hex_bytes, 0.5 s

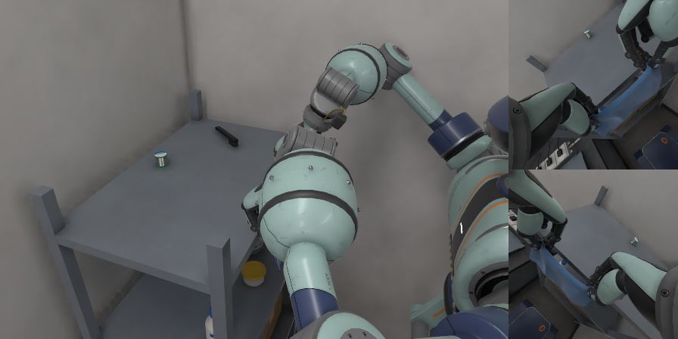R 96 456 695, 20 98 -6, -96 21 16, 0, tips 16 44 122, 23 56 125, 4 53 124, -10 43 56. L 40 480 553, 19 98 -8, 83 -21 -51, 0, tips 16 -44 122, 24 -56 125, 7 -54 124, -10 -43 56. Camera 911, 0 52 85, 100 0 0

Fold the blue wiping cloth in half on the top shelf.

787AA89216E57EB7FBFFF80080080080080080080080080080080080077D5B889290780A80CFFF800800800800800800800800800800800800
